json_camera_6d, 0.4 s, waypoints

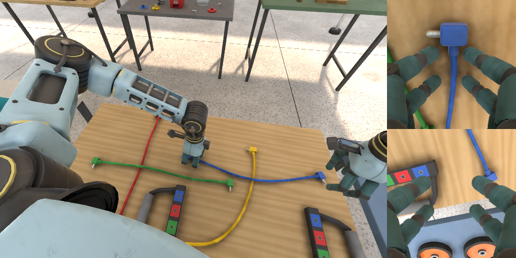R 368 125 440, 0 62 79, 41 -72 56, 42, tips 19 -29 131, 19 29 131, -19 29 130, -19 -29 131. L 3 105 636, 0 62 79, 35 -74 58, 24, tips 18 20 131, 19 -21 131, -19 -20 131, -19 20 131. Base. Camera 586, 0 -62 -79
{"right": {"position": [0.368, 0.125, 0.440], "rotation": [-0.913, -0.321, 0.250, 0.407, -0.720, 0.562], "gripper": 0.042, "thumb": [0.019, -0.029, 0.131], "index": [0.019, 0.029, 0.131], "middle": [-0.019, 0.029, 0.130], "ring": [-0.019, -0.029, 0.131]}, "left": {"position": [0.003, 0.105, 0.636], "rotation": [-0.938, -0.274, 0.214, 0.348, -0.738, 0.579], "gripper": 0.024, "thumb": [0.018, 0.020, 0.131], "index": [0.019, -0.021, 0.131], "middle": [-0.019, -0.020, 0.131], "ring": [-0.019, 0.020, 0.131]}, "base": [0.000, 0.000, 0.000]}

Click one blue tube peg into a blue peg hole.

{"right": {"position": [0.368, 0.125, 0.440], "rotation": [-0.913, -0.321, 0.251, 0.407, -0.720, 0.561], "gripper": 0.042, "thumb": [0.019, -0.029, 0.131], "index": [0.019, 0.029, 0.131], "middle": [-0.019, 0.030, 0.130], "ring": [-0.019, -0.029, 0.131]}, "left": {"position": [-0.004, 0.106, 0.642], "rotation": [-0.938, -0.273, 0.216, 0.348, -0.739, 0.577], "gripper": 0.009, "thumb": [0.018, 0.012, 0.131], "index": [0.019, -0.013, 0.131], "middle": [-0.019, -0.012, 0.131], "ring": [-0.019, 0.012, 0.131]}, "base": [0.000, 0.000, 0.000]}
